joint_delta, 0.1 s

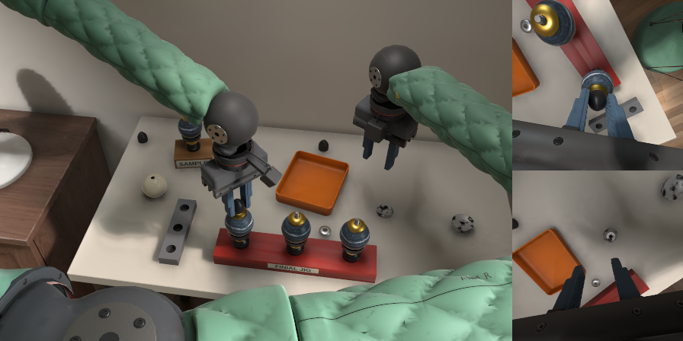R joints 87 66 -94 107 -94 84 -115, 730 -431 153, 0 0 -100, -41 -91 0, 39. L joints 102 7 -110 113 93 -68 -25, 540 -196 150, 0 0 -100, -78 63 0, 24. Torso joints 715. Base. Camera -78 -430 913, 67 21 -71, 28 -96 -2

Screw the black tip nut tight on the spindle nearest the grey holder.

L492503507499496491245490
